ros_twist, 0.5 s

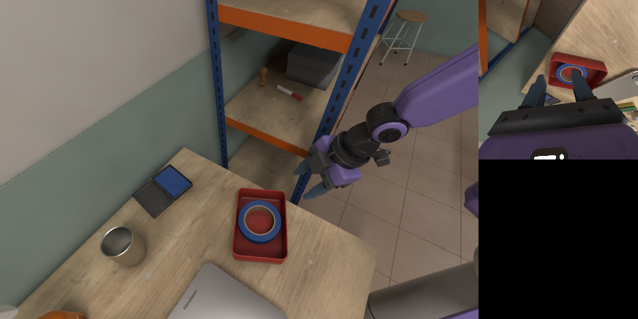R 283 312 138, 17 30 -94, -98 -1 -18, 50. Camera 53 523 572, 60 -14 -79, -23 -97 0

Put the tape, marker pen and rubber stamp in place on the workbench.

twist: {linear: {x: 0.125, y: -0.228, z: 0.022}, angular: {x: -0.42, y: -0.36, z: 0.72}}
gripper: {position: 0.053}
